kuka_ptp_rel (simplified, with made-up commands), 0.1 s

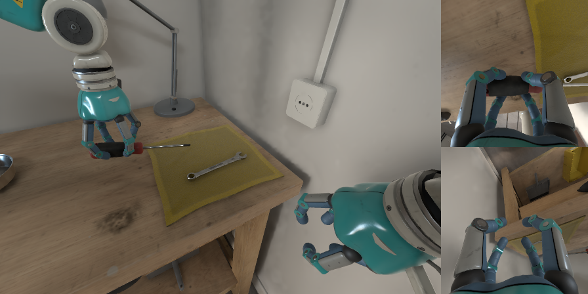R joints -5 -4 -29 129 -3 -102 -32, 322 -100 70, 35 22 -91, 48 79 38, 39, tips 0 -26 123, 26 0 123, 0 26 123, -26 0 123. L joints 79 59 -100 101 -91 63 34, 435 280 92, -4 3 -100, 91 -40 -5, 39, tips 0 24 122, 28 0 123, 0 -28 123, -24 0 123. Torso joints 589. Base. Camera 162 15 319, 80 14 -59, 17 -99 0

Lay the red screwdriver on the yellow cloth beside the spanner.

R: PTP_REL {A1 -0.05, A2 0.02, A3 -0.04, A4 -0.08, A5 -0.02, A6 0.13, A7 0.01}
R: GRIP(39.6)
L: PTP_REL {A1 0.69, A2 -3.93, A3 0.37, A4 -3.36, A5 1.13, A6 0.72, A7 2.98}
L: GRIP(24.7)
L: SET_index({index_x 0.7, index_y -1.0, index_z 1.1})
L: SET_middle({middle_x 1.0, middle_y 0.0, middle_z -0.3})
